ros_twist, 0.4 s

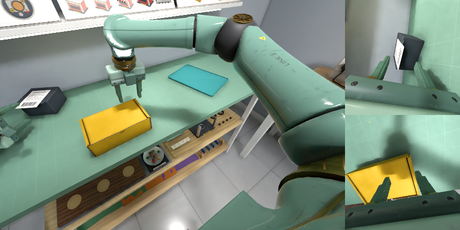R 602 -120 119, 6 8 -100, -1 -100 -8, 60. L 764 250 80, 89 -41 -21, -19 9 -98, 60. Base. Head -32 46. Camera 172 -42 437, 59 -36 -72, -52 -85 0

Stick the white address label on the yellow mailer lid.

right_twist: {linear: {x: 0.000, y: 0.000, z: 0.000}, angular: {x: 0.00, y: 0.00, z: 0.00}}
right_gripper: {position: 0.060}
left_twist: {linear: {x: 0.045, y: -0.012, z: 0.001}, angular: {x: 0.00, y: 0.00, z: 0.00}}
left_gripper: {position: 0.030}
cmd_vel: {linear: {x: 0.000, y: 0.000}, angular: {z: 0.000}}
head: {pan: 0.00, tilt: 0.00}
